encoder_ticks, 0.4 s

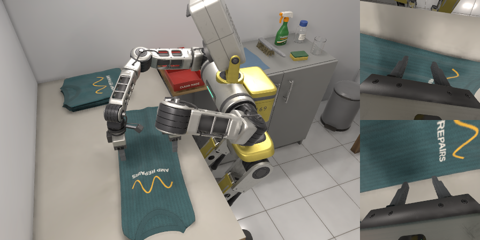R joints 99 5 -107 74 -77 77 -114, 480 18 863, 0 0 -100, 2 100 0, 61. L joints 120 11 -118 127 103 -56 104, 268 23 864, 0 0 -100, 1 100 0, 59. Torso joints 338. Base. Camera 419 822 1748, -16 -72 -68, -97 23 -1
3169,2109,836,2886,1172,2930,756,61,3409,2173,700,3495,3222,1410,3230,59,338,0,0,2048

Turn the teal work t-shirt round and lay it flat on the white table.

3172,2136,833,2909,1170,2926,771,61,3403,2158,709,3482,3225,1406,3215,59,338,0,0,2072
